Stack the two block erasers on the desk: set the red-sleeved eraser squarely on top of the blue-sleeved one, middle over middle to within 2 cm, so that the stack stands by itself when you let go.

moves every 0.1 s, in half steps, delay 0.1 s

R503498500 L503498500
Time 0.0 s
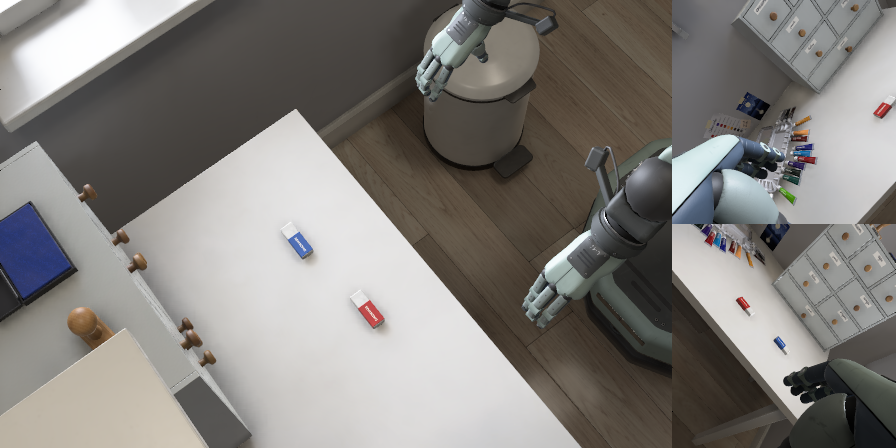C567 R519816438501600500420500440081t513490603i518589604m503590605r489590602e582718447 L545789346500600500580500560081t513510603i518411604m503411605r489410602e632729354

R503502500 L503504500
R503514500e497518498 L503516500e497518500
R503532500e498534499 L503530500e498536499
R503544500e496544499 L503544500e498544499
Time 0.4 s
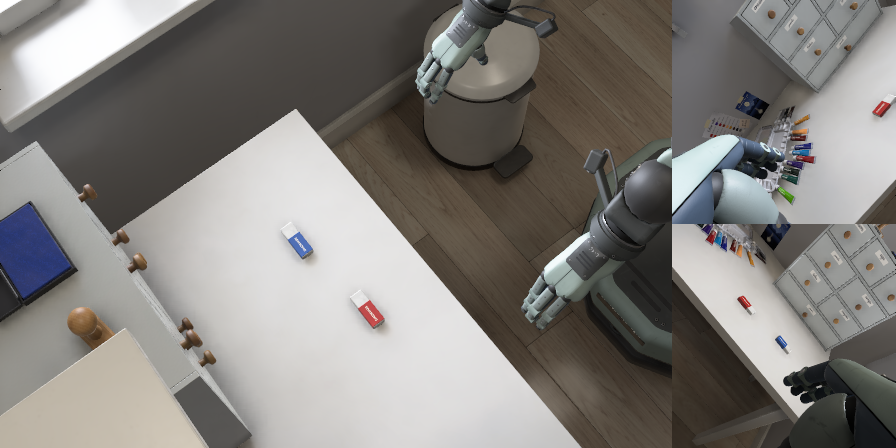C567 R519820438501600500420501440081t513490603i518589604m503590605r489590602e582721447 L545793346500600500580500560081t513510603i518411604m503411605r489410602e632733354

R502548501e491546498 L503550500e497546498
R502546501e492546497 L503546500e497544498
R503538500e498542499 L503538500e498542499
R503536500e498540499 L503536500e498542499
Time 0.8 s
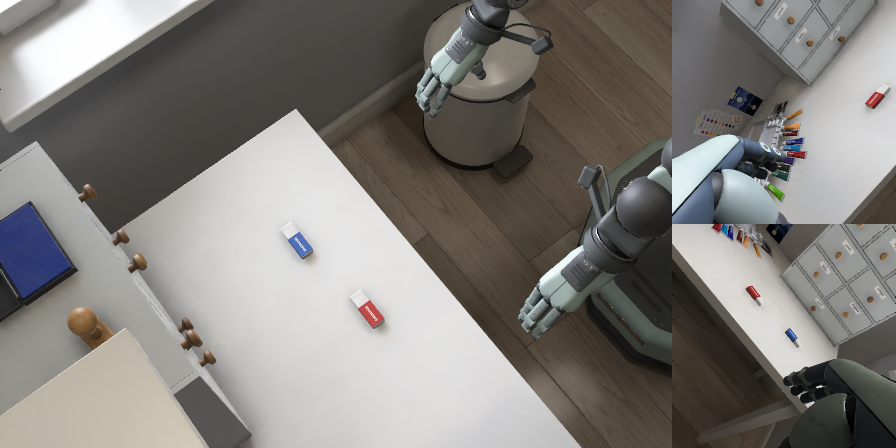C567 R519830438501600500420501440081t513490603i518589604m503590605r489590602e581731447 L545804346501600500580500560081t513510603i518411604m503411605r489410602e631743353

R503534500e498540499 L504534501e498540499
R503536500e498540499 L503536500e497540500
R503536500e498540499 L503536500e499540502
R503530500e504538498 L503530500e500540503
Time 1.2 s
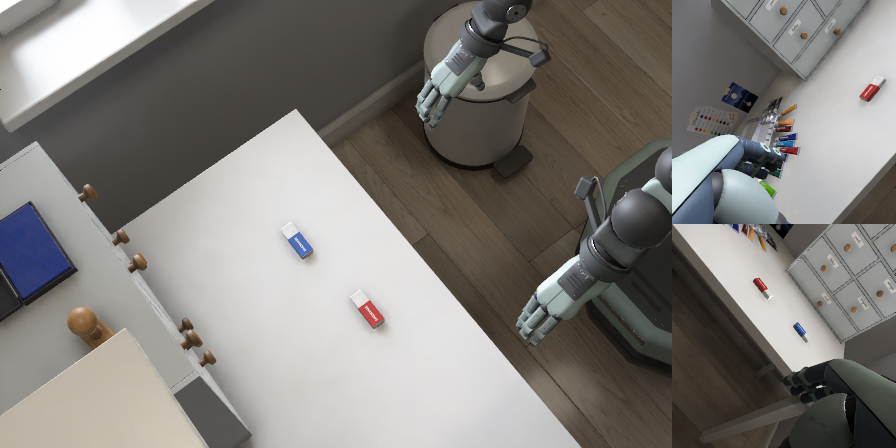C567 R519839438501600500420501440081t513490603i518589604m503590605r489590602e581739447 L545812346500600500580500560081t513510603i518411604m503411605r489410602e631751353

R502514501e508528499 L503516500e500530503
hold
hold
hold
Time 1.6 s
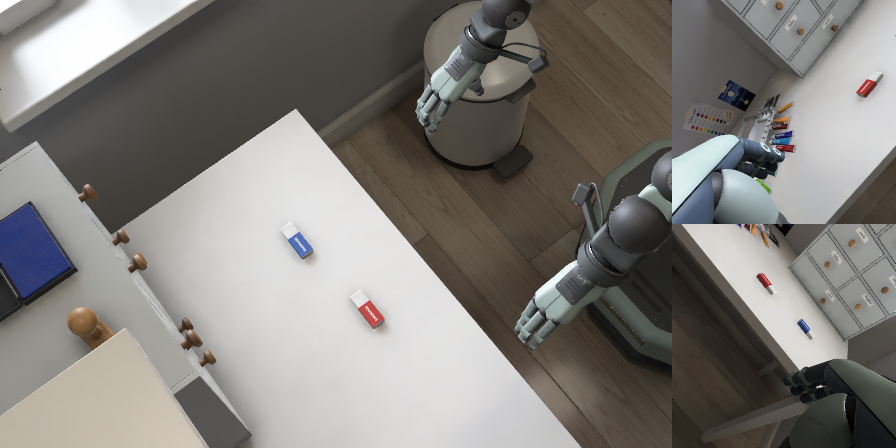C567 R519840438501600500420500440081t513490603i518589604m503590605r489590602e582742447 L545814346500600500580500560081t513510603i518411604m503411605r489410602e632755354

hold
R499500494
R491498476499498502500t500503501i500497501m500496500r500496500
R478496453t500507501i500493501m500493500r500493500
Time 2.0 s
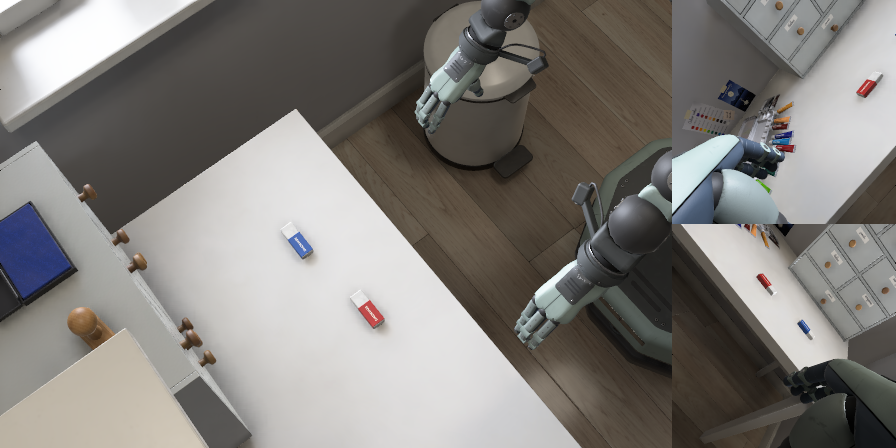C567 R518841436501600499420500440081t513490603i518588604m503589605r489589602e582743446 L545814346500600500580500560081t513510603i518411604m503411605r489410602e632755354

R467494432497496500500t500510501i500490501m500490500r500490500
R460496417497496500500t500511500i500490500m500489500r500490500
R457496412496498502500t500511500i500490500m500489500r500489500
R456496409496496502500t500511500i500490500m500489500r500489500
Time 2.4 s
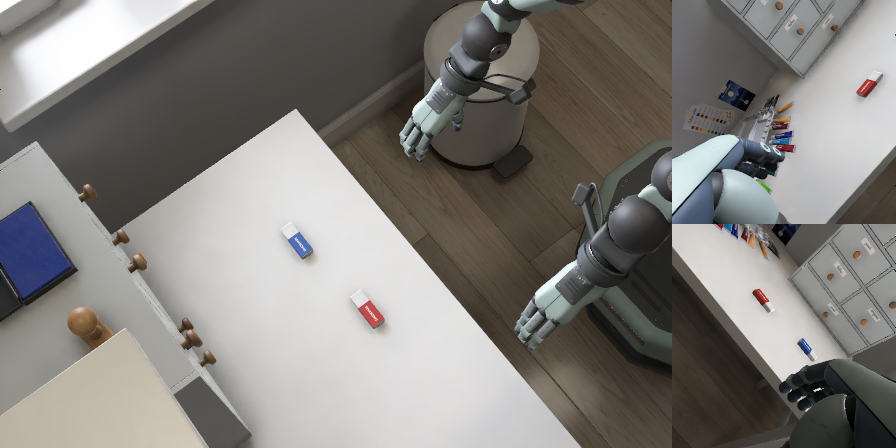C567 R509840419500600497422499438060t513503604i518575605m503576605r490576602e579747439 L545814346500600500580500560081t513510603i518411604m503411605r489410602e632755354

R458498410t500511500i500489500m500489500r500489500
R457500412498496503500t500506500i500498500m500499500r500495500
R455502410t501519497i500491499m500495499r500495500
R455504410496498502500t500501500i500498500m500497500r500498500
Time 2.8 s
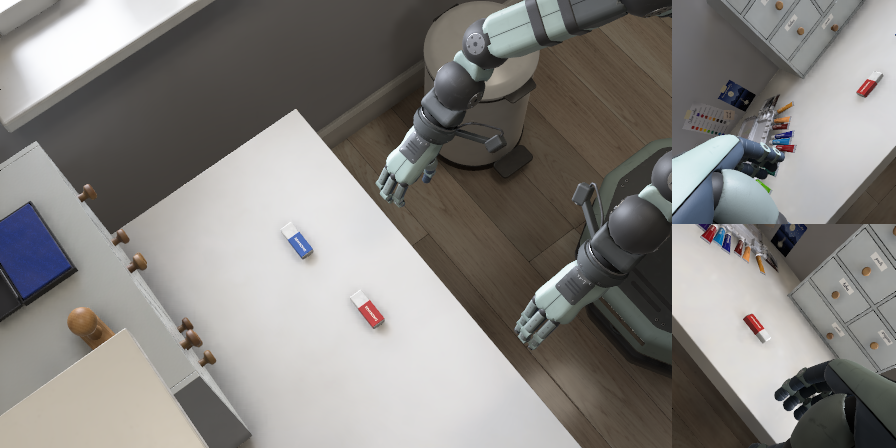C567 R499840399500600496423497436040t513515604i518567605m503568605r490567602e573755432 L545814346500600500580500560081t513510603i518411604m503411605r489410602e632755354

R458506410496496502500t500499500i500499500m500498500r500498500
R458508413498496503500i500501500m500498500r500499500
R457512412498496503500t500498500
R457514412496496502500i500499500
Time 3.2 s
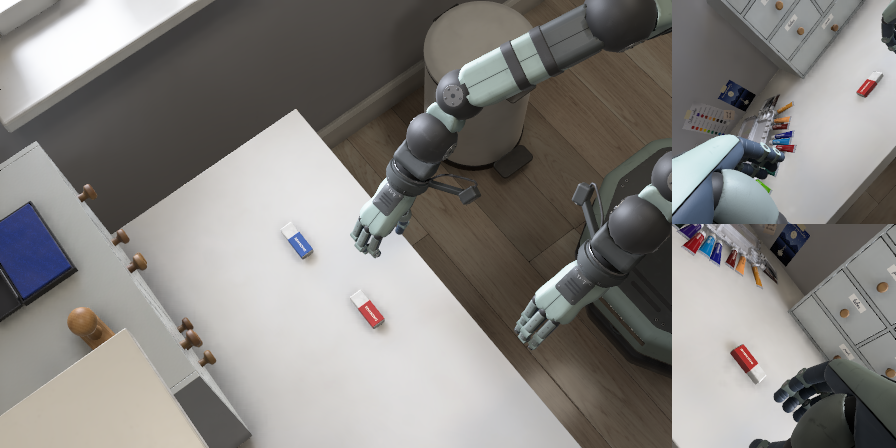C567 R487843376499600494425495434037t513515604i518564605m503564605r490565602e565767427 L545814346500600500580500560081t513510603i518411604m503411605r489410602e632754354

R463516426496496502500
R472516438
R480512454
R487508470
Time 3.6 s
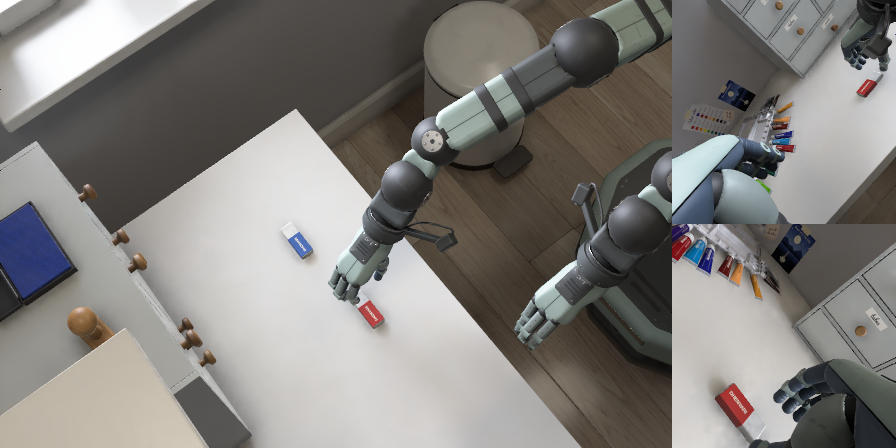C567 R481847365499600492426494433037t513515604i518564605m503564605r490565602e557782424 L545814346500600500580500560081t513510603i518411604m503411605r489410602e632754354

R495502486
hold
hold
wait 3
R506498499
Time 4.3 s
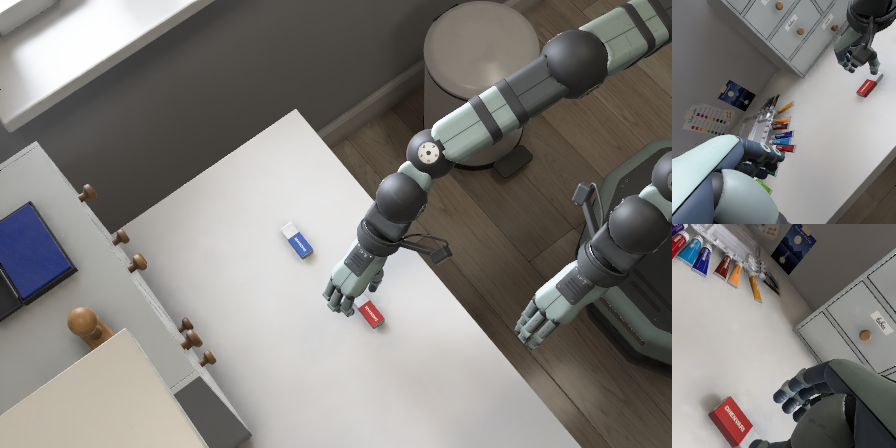C567 R480847363499600492426493433037t513515604i518564605m503564605r490565602e556785424 L545814346500600500580500560081t513510603i518411604m503411605r489410602e632754354

R507496500
hold
hold
hold
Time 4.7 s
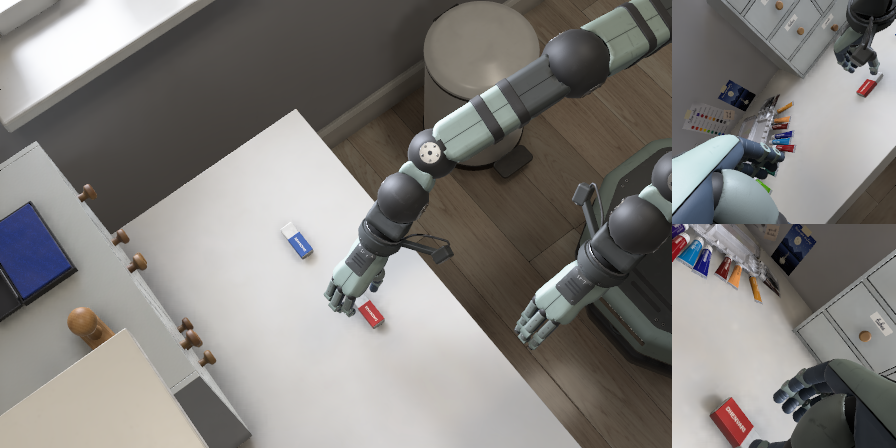C567 R481847363498600492426493433037t513515604i518564605m503564605r490565602e556785424 L545814346500600500580500560081t513510603i518411604m503411605r489410602e632754354

R506512495
R509526492
R508532493497500500500
R505534496
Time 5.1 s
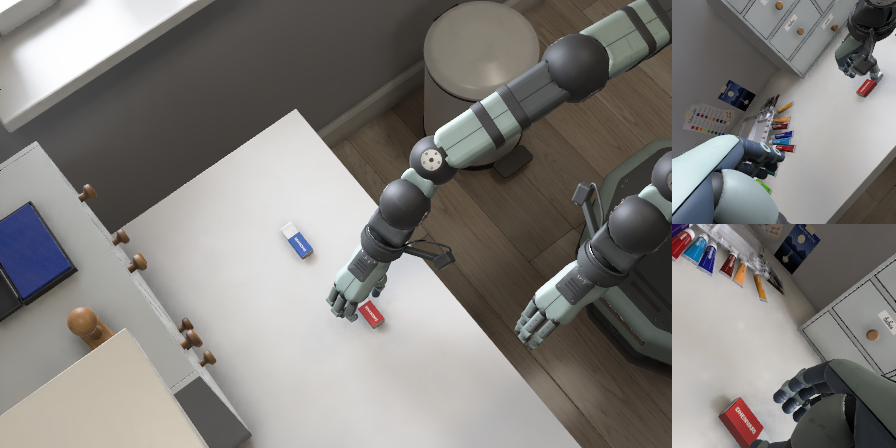C567 R481852361498600491426493433037t513515604i518564605m503564605r490565602e556787423 L545814346500600500580500560081t513510603i518411604m503411605r489410602e632754354

R504530501
R504520501
R504514501
R503508502
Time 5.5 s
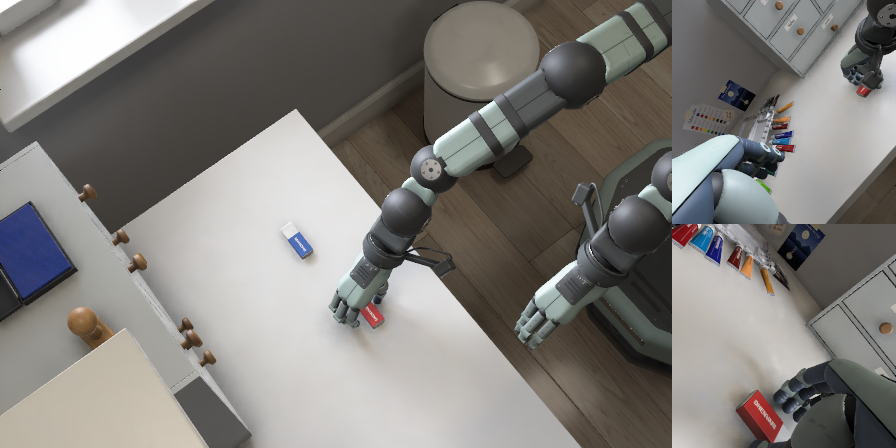C567 R482856361498600491426492433037t512515604i518564605m503564605r490565602e556789422 L545814346500600500580500560081t513510603i518411604m503411605r489410602e632754354

R502510501
hold
hold
Rt500501501
